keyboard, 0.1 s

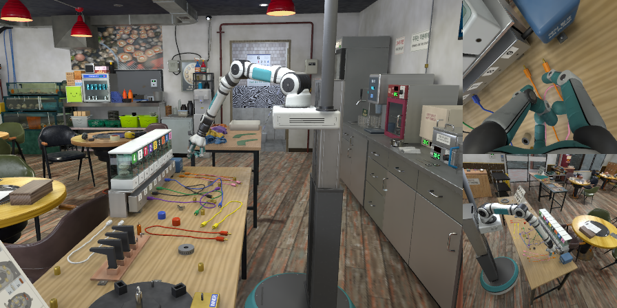R -253 476 2177, -42 90 5, 90 43 -12, 39, tips 0 28 101, 19 -7 147, 16 22 108, -16 22 109, -19 -6 147. Base. Camera 1418, 0 21 98, 100 1 0

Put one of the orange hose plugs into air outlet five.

> f17 w5 e2 x1
